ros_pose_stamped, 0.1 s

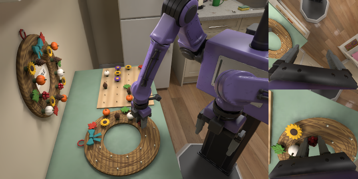R 384 -275 45, 1 -1 -100, 12 99 0, 32. L 382 55 253, 0 0 -100, 0 100 0, 94. Base. Camera 769 146 738, -49 -59 -64, -74 67 -5
right_pose: {position: {x: 0.3837, y: -0.2753, z: 0.0453}, orientation: {x: 0.062, y: 0.998, z: -0.002, w: 0.004}}
right_gripper: {position: 0.0323}
left_pose: {position: {x: 0.3825, y: 0.0546, z: 0.2527}, orientation: {x: -0.001, y: 1.000, z: 0.000, w: 0.000}}
left_gripper: {position: 0.0940}
base: {forward: 0.0000, left: 0.0000, turn_left: 0.000}

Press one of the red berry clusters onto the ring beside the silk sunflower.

right_pose: {position: {x: 0.3839, y: -0.2754, z: 0.0482}, orientation: {x: 0.061, y: 0.998, z: -0.001, w: 0.002}}
right_gripper: {position: 0.0000}
left_pose: {position: {x: 0.3827, y: 0.0543, z: 0.2530}, orientation: {x: -0.001, y: 1.000, z: 0.000, w: 0.000}}
